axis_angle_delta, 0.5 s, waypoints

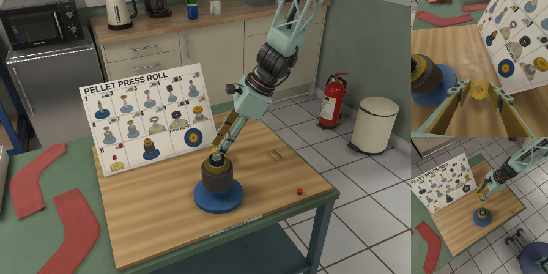R 874 280 85, 19 46 -87, 92 -38 0, 56. Camera 84 617 719, 77 -28 -57, -38 -92 -5

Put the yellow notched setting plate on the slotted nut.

position: -3.2 1.5 13.8; rotation: -0.04 0.10 -0.99 6.9; gripper: 4.6
